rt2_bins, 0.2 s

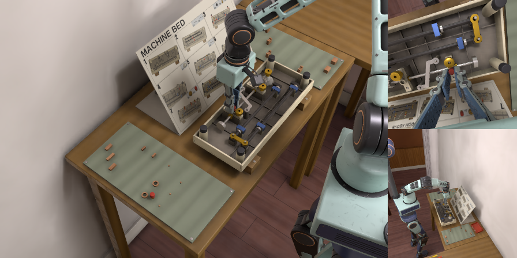R 403 -156 102, 0 0 -100, 25 97 0, 12. Base. Camera 160 663 1093, 25 -56 -79, -92 -40 -1

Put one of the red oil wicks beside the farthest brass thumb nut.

0 128 128 128 128 128 128 204 128 128 128
